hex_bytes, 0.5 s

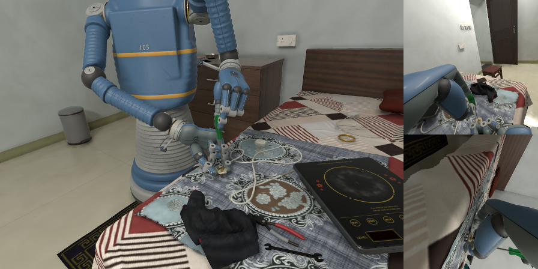R 41 494 761, 40 40 -82, 87 11 48, 20, tips 26 42 198, 28 105 200, 11 72 101, -19 69 90. L 47 313 783, -27 90 -34, -26 27 93, 4, tips 24 -54 198, 29 -96 201, 11 -72 101, -19 -69 90. Camera 518, -3 41 91, 100 6 0

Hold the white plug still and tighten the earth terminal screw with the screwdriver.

800800800800800800F6D80080080080080080080080080080080080080D8217E79657EF43AFFF80F80080B800800800800800800800800800
